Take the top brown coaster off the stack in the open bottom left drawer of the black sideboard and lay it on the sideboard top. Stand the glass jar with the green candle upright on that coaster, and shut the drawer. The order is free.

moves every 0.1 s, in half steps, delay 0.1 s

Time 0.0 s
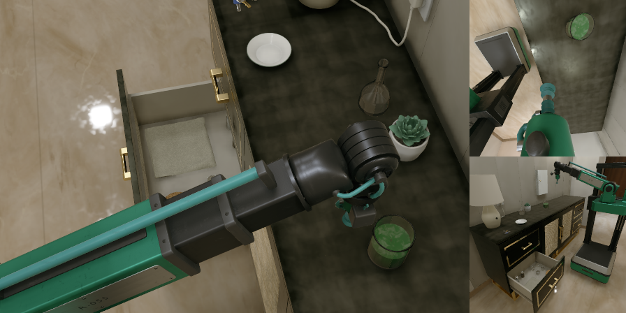C557 R540729367500600500598500520040e517689361

hold
R500504500
R500512500e500512500
R500522500e500522500
R500534500e500534500
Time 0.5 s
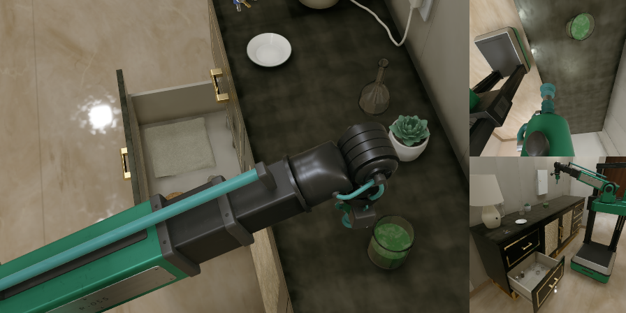C557 R540731367500600500598500520040e517690361

R500542500e500542500
R500552500e500552500
R500552500e500552500
R498552501e500552500
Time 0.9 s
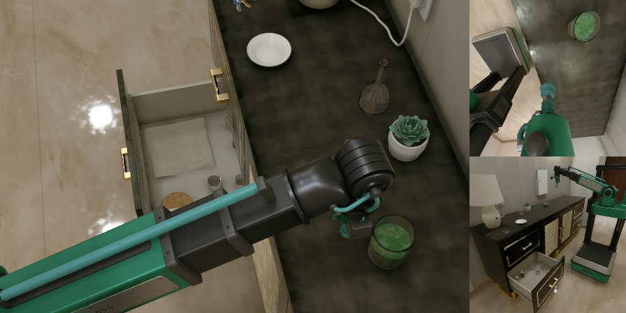C557 R540742367500600500598500520040e517702361

R498542501e498542501
R500538500e500538500
R500536500e500538500
R500542500e500542500
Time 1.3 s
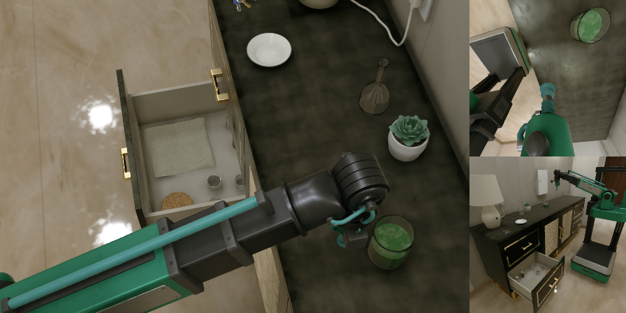C557 R540749367500600500598500520040e517708361

R500540500e500540500
R500538500e500538500
R500538500e500538500
R500538500e500538500
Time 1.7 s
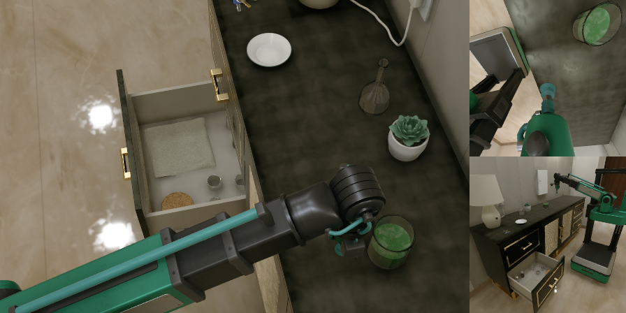C557 R540759367500600500598500520040e517719361

R500538500e500538500
R500534500e500536500
R500540500e500540500
R500540500e500540500
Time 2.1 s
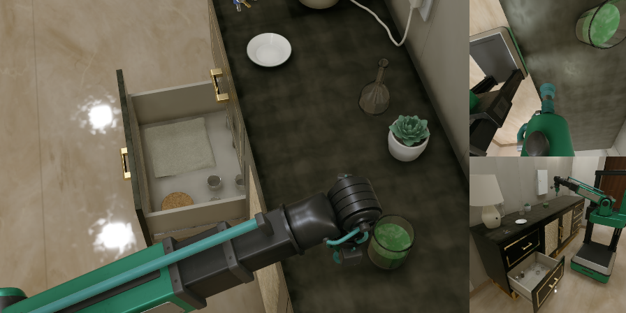C557 R540765367500600500598500520040e517725361

R500538500e500538500
R500536500e500538500
R500540500e500540500
R500538500e500540500
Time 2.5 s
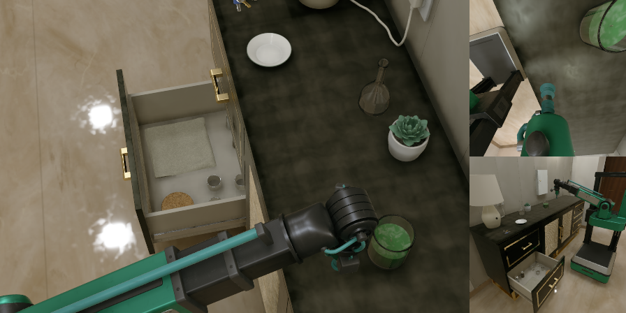C557 R540774367500600500598500520040e517733361

R500530500e500532500
R500520500
hold
hold
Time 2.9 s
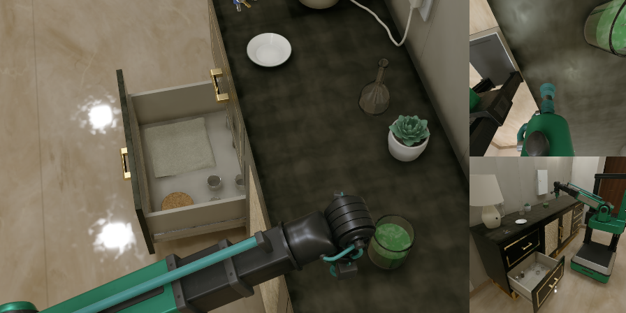C557 R540779367500600500598500520040e517739361

hold
hold
R497502503
R489502515
R478504532500498500500
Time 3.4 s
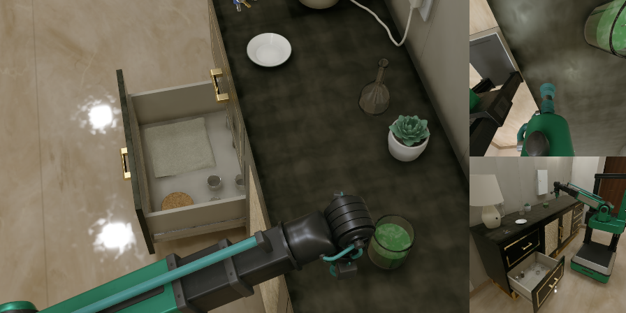C557 R539779368500600500598500520040e517739361

R462506557500494500500
R449508575500492500500
R439508589500486500500
R437508593500480500500
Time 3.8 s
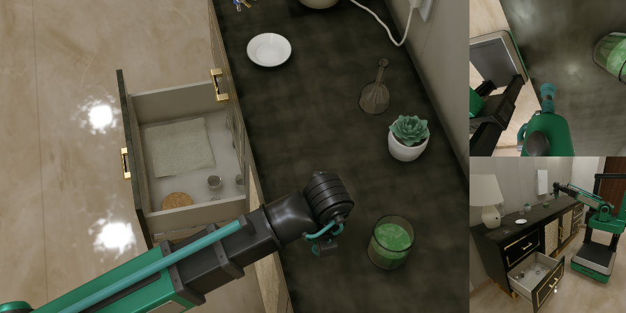C557 R531780381500600500597500525040e510740370

R437510596500474500500
R436510594501470502500
R434510596501468502500
R434508596501468502500
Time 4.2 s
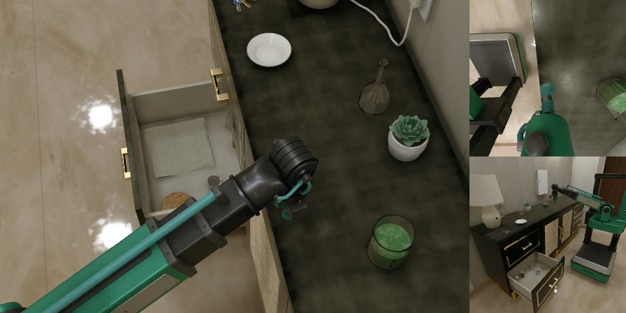C557 R517782400500600500590500543040e499742386

R437510596500468500500
R436510594500468500500
R436512594501468502500
R434514596501468502500
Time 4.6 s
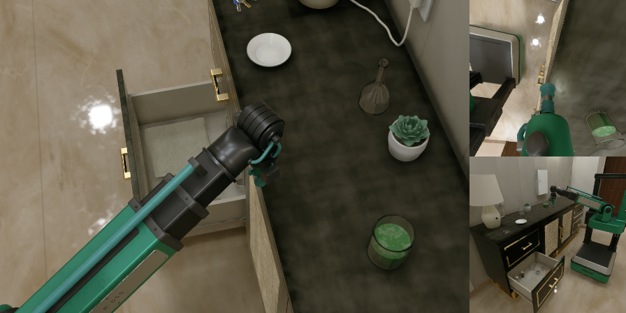C557 R502785422500600499576500565040e485744407

R437518593503468500500
R438522590502468499500
R436526592500468500500
R436532592501468502500
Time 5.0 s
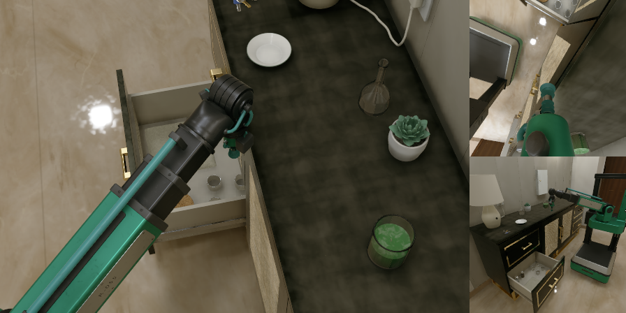C557 R491788439501600500562500579040e477747418

R439538589501470502500
R438544587501468502500
R441550582500468500500
R443556581500468500500
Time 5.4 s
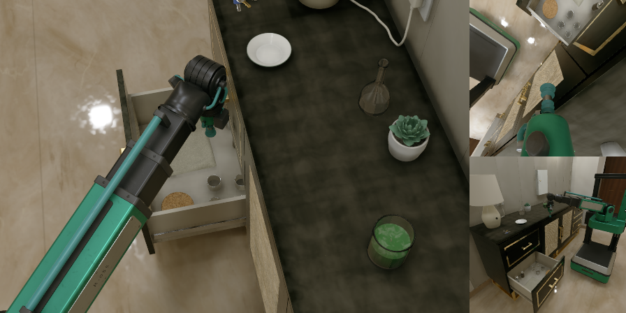C557 R476798459500600500540500592040e464755438

R443564578500468500500
R445572574501468502500
R448578565501468502500
R454584560501470502500
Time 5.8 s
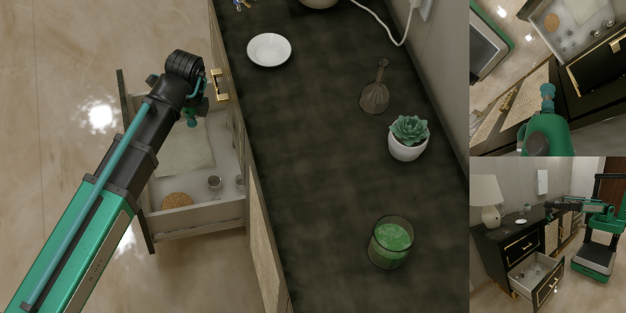C557 R465813475500600500518500598040e455767452

R458590552500470500500
R461596547500468500500
R464602541500468500500
R470604533501472502500
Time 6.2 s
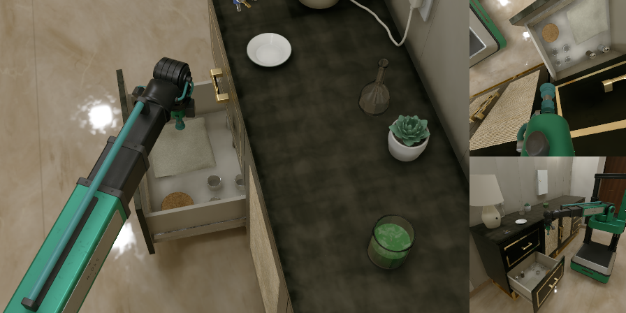C557 R457830484500600499498501600040e449779460

R474606525503476500500
R476612521502480499500
R480608514500488500500
R484612509500492500500
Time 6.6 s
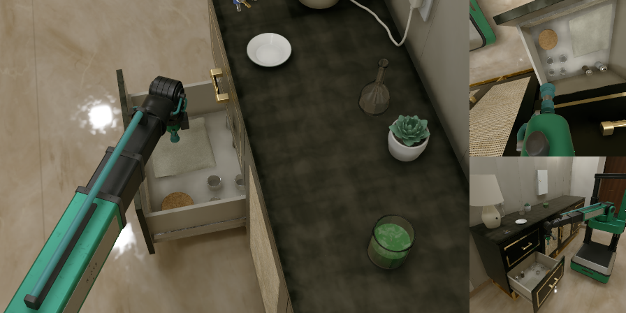C557 R451855489500600500481500598040e444803466

R488612505
R490612501
R492614499
R490614498
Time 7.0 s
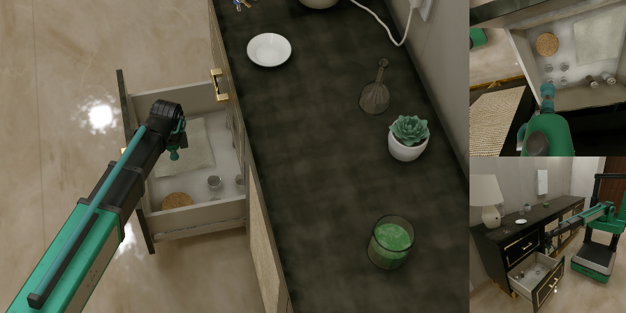C557 R449879490500600500479500598040e442824467

R490612498
R493612498
R493612498
R492610499
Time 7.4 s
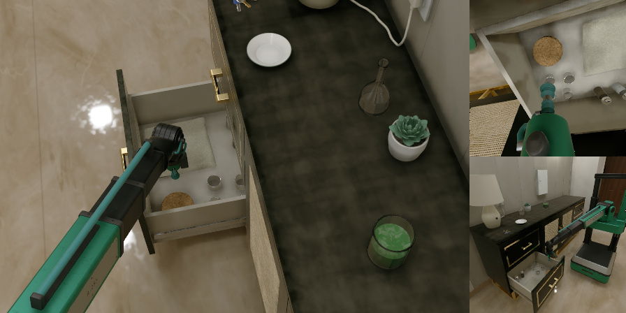C557 R447903489500600500479500598040e441845467

R492606499
R493598498
R496576498
R496554498
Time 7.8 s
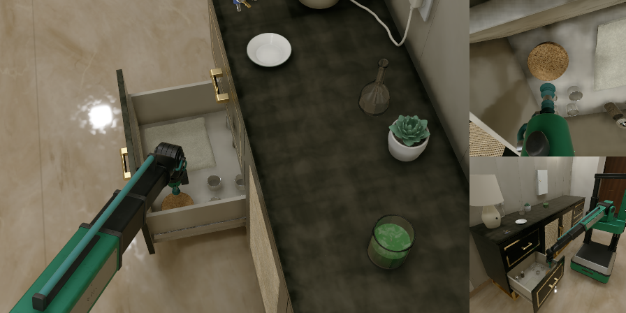C557 R446923489500600500479500598040e440862468

R497528500
hold
hold
hold
R500512500
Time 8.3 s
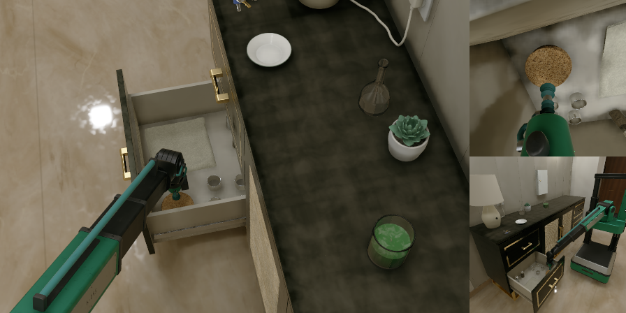C557 R446926489500600500479500598040e440866468

R498528501
R498546504
R498556504500500500460
R498552501
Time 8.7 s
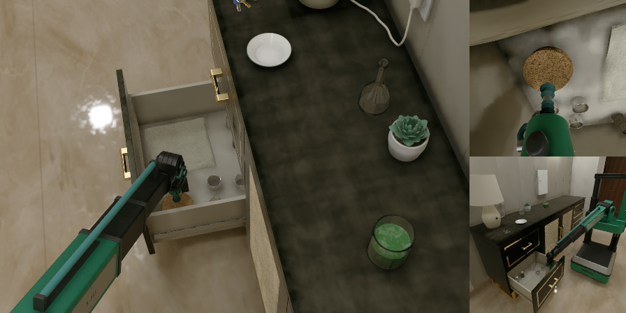C557 R445933489500600500479500598040e439873469

R498540501
R499530498
R500524500
R500512500
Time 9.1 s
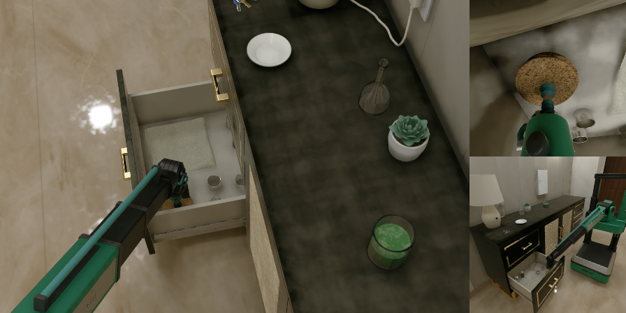C557 R445941489500600500479500598000e439880469

hold
hold
R500494500
R500480500
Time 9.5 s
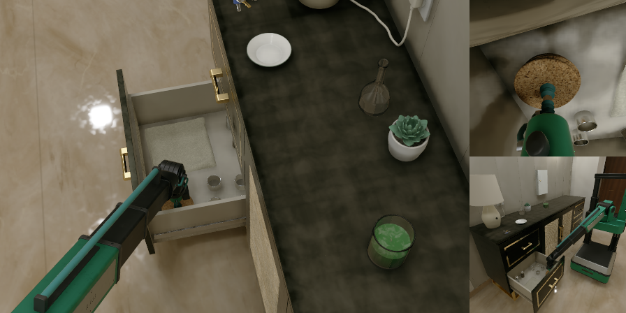C557 R445941489500600500479500598000e439879469

R501460502
R501442502
R500432500
R499432498
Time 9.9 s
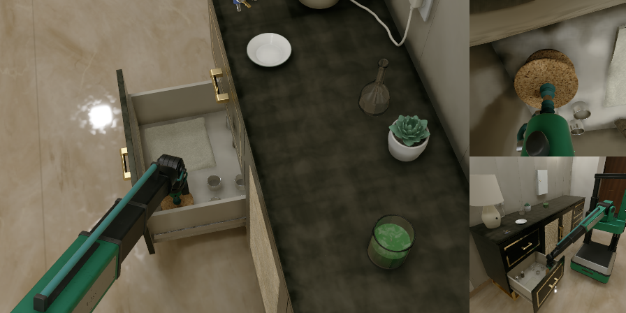C557 R445933489500600500479500598000e439873469

R500446500
R500462500
R500480500
R500494500
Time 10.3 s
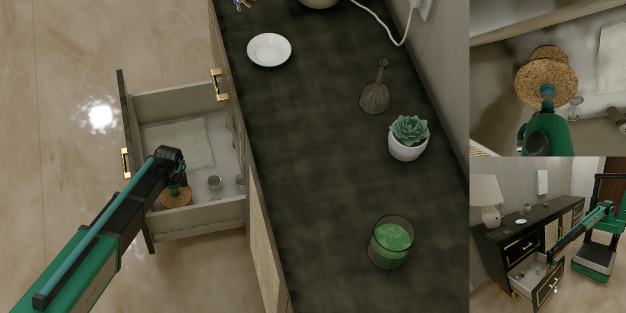C557 R445922489500600500479500598000e439862468

hold
hold
R500482500
R500458500
R500426500
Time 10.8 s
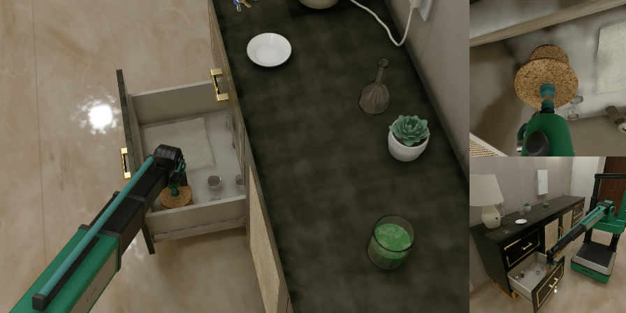C557 R445921489500600500479500598000e439861468

R500406500
R500390500
R502386499
R503380500
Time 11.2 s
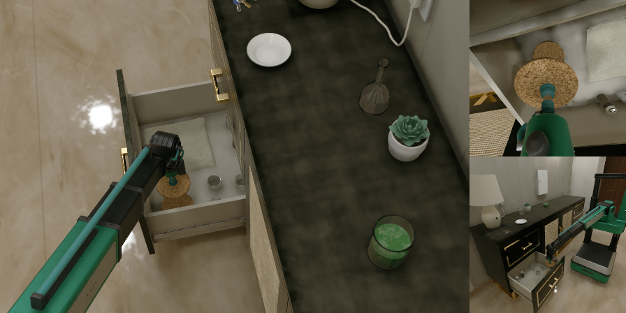C557 R445900489500600500479500598000e439839467

R504384499
R506386498500504500500
R507382496500510500500
R509388498498520501500
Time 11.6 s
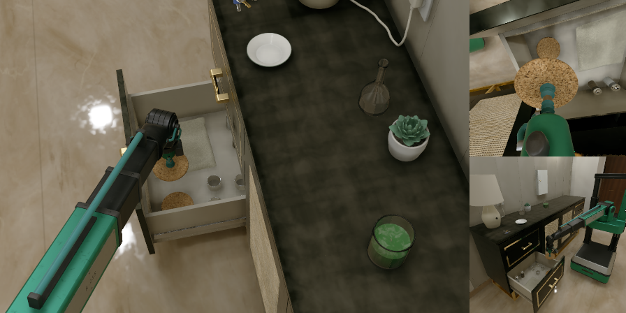C557 R446878489500600500480500598000e439823466

R511390498498528501500
R515392495500536500500
R516396494500538500500
R518394493500540500500
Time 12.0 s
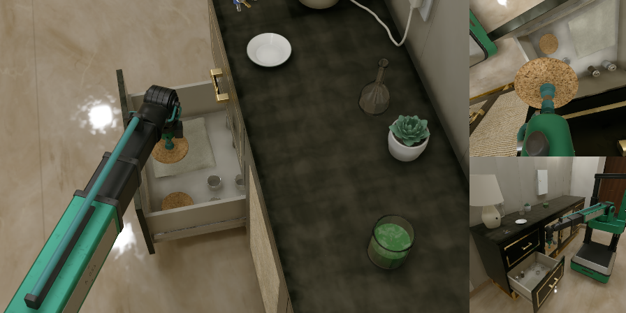C557 R448855488500600500499500600000e441803465

R520398493500540500500
R525398492500540500500
R529402491500540500500
R534400487500540500500
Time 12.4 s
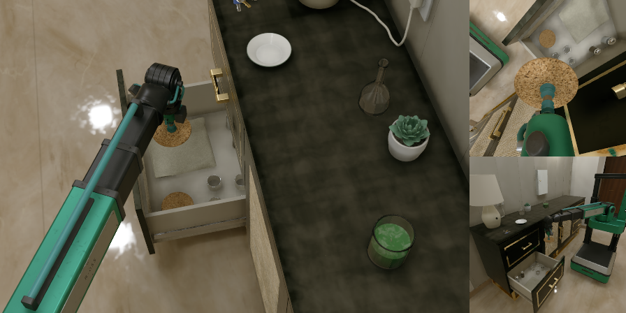C557 R453831487500600500531500595000e446781463

R538402486500540500500
R544408484500538500500
R549410484499540498500
R557414480499540498500
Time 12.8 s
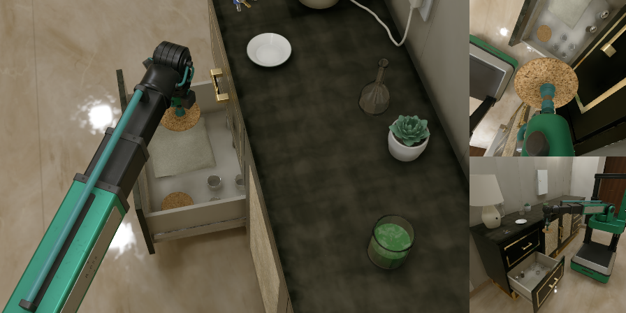C557 R460813484500600500553500585000e451768461

R563420478500540500500
R572430473500538500500
R580436471500540500500
R587448470500540500500
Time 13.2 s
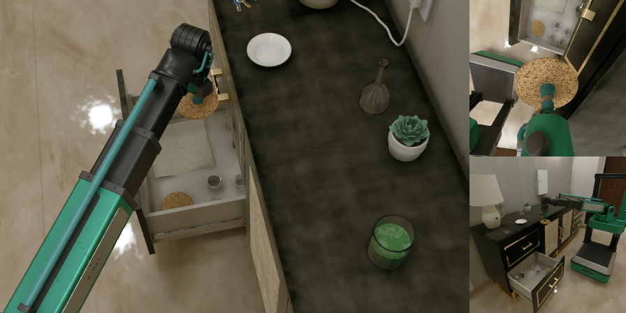C557 R475795478500600500577500563000e466751456

R590460467498540501500
R592474466500538500500
R598484464499538498500
R602496463499534498500
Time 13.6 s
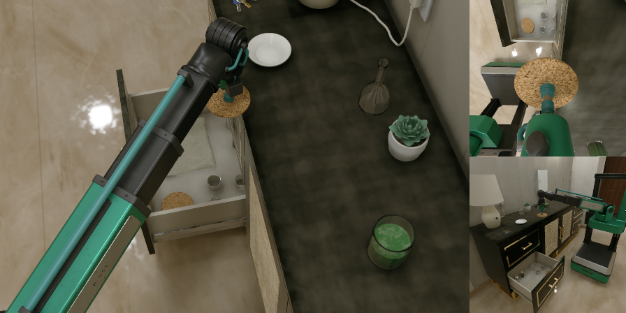C557 R494787472499600501592500539000e483745451

R609504462500530500500
R608512460500520500500
R608520460499512498500
R601536464
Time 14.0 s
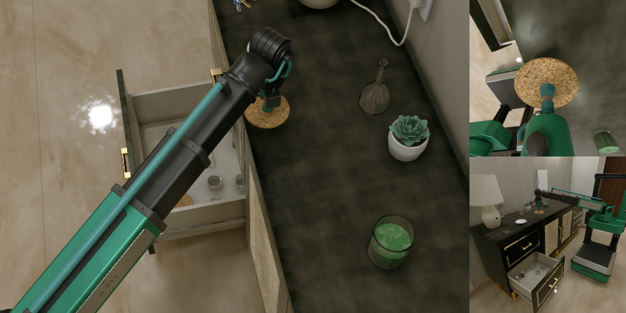C557 R513788465499600500597501522000e498746446

R585552470
R554560480
R523556490
R506546498
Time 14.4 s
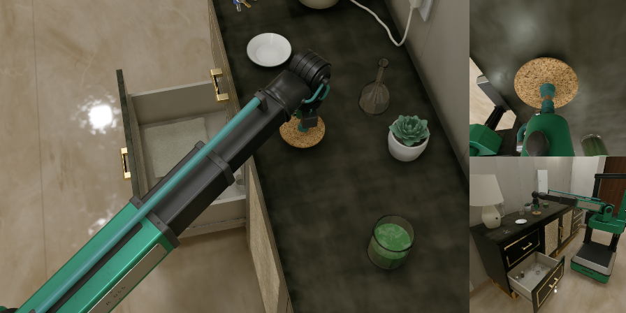C557 R531797458500600500598500520000e514754441

R502532499
R500516500
hold
hold
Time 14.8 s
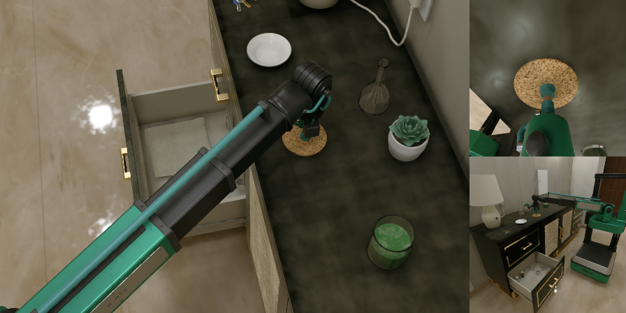C557 R532804458500600500598500520000e514759441

R498508501500500500530
hold
hold
hold
hold
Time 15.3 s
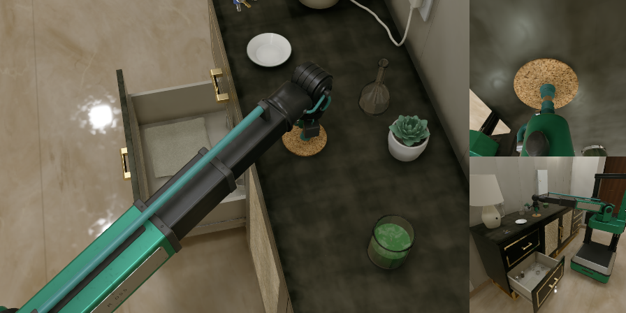C557 R532805458500600500598500520040e514760441

hold
R498498501
R498496501
R499486498
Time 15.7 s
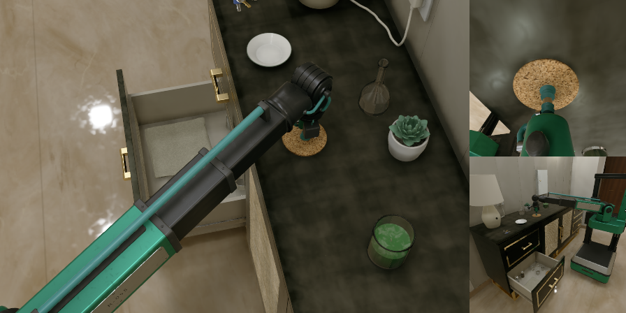C557 R532804458500600500598500520040e514760441

R499470498
R505452485
R517440462
R529438436
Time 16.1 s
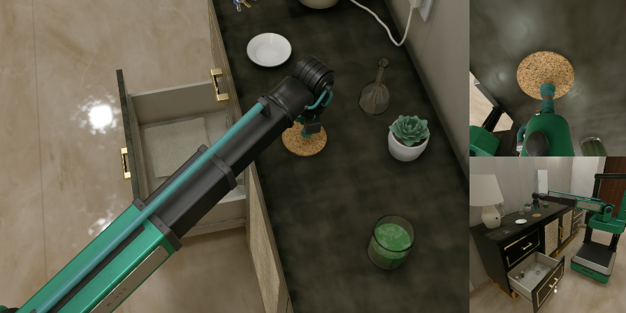C557 R533797456500600500598500520040e515755440

R538442418
R543448408
R543458405
R543462403
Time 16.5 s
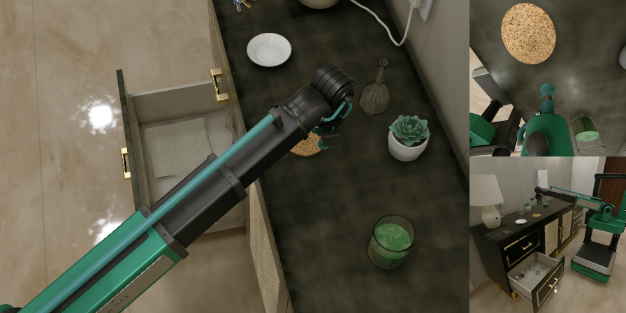C557 R542785437500600500598500520040e522743422

R545466401
R545468401
R545472401
R546476397
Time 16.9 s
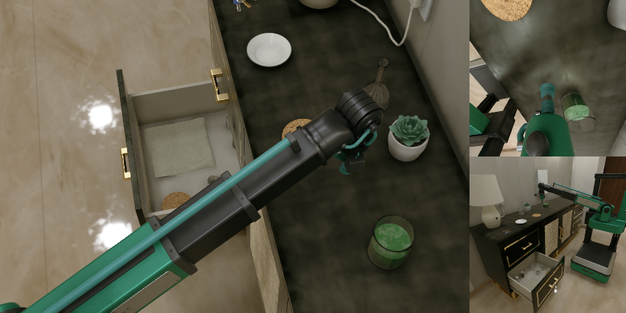C557 R551778416500600500598500520040e530737404

R546480397
R543486400
R543492403
R536496419
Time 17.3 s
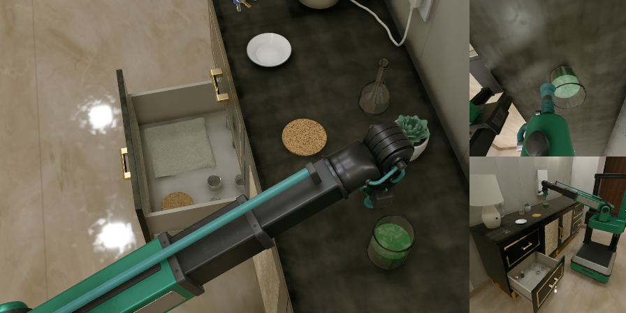C557 R559775398500600500598500520040e536735390

R529500438
R517502464
hold
R500500497
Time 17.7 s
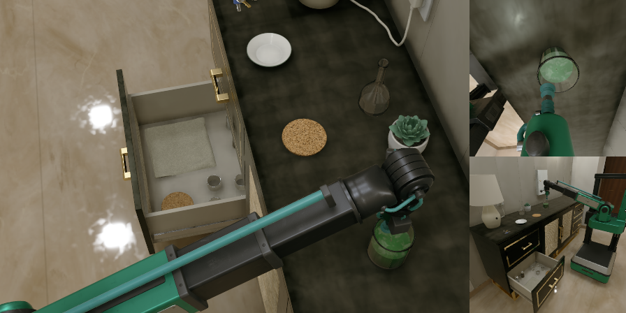C557 R564775387500600500598500520040e542735379

hold
R500500500
R501508502
R501520502
R501538502
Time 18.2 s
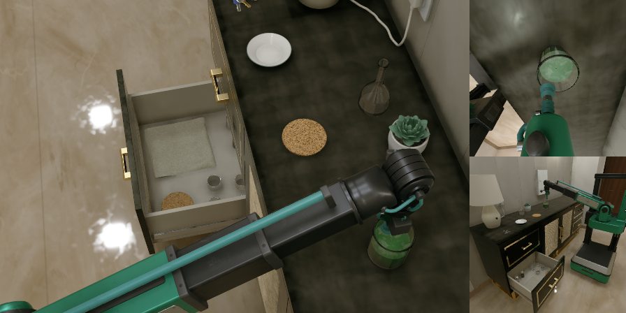C557 R564776387500600500598500520040e542735379

R500556500
R500560500500500500460
R500550500
R500536500
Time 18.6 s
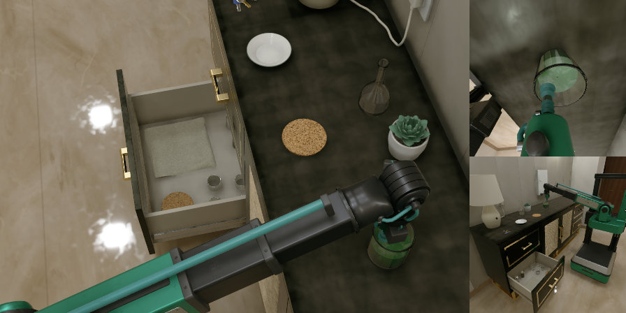C557 R564787387500600500598500520040e542746379

R500528500
R500518500
R500508500
hold
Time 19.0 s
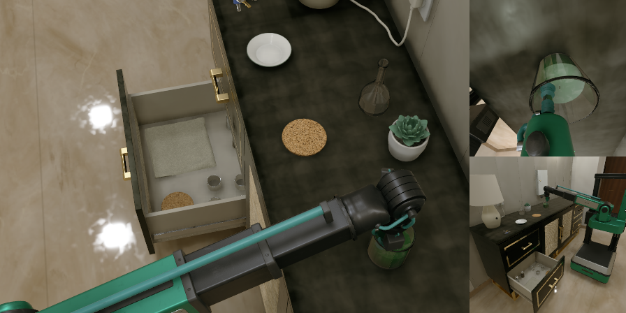C557 R564792387500600500598500520000e541749379

hold
R500496500
R500488500
R500472500
R500460500
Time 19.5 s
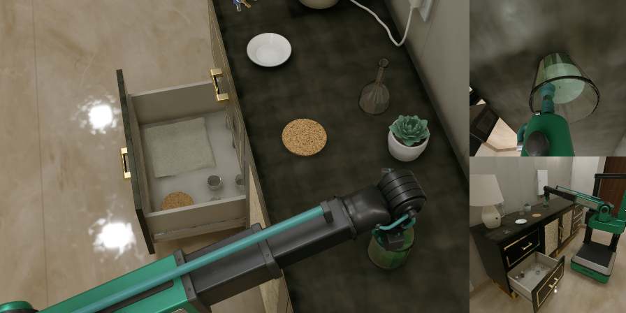C557 R564790387500600500598500520000e542747379

R500458500
R500466500
R500480500
hold
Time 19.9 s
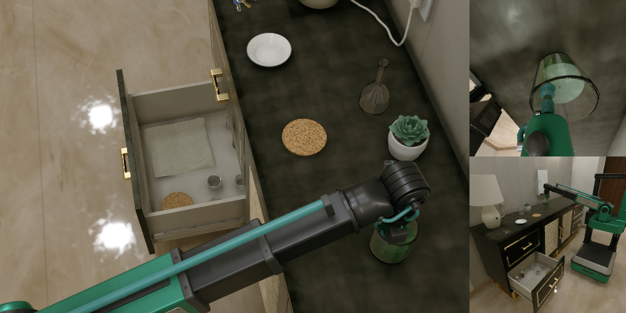C557 R564784387500600500598500520000e542742379

hold
hold
R493496514
R487496527
R475496545
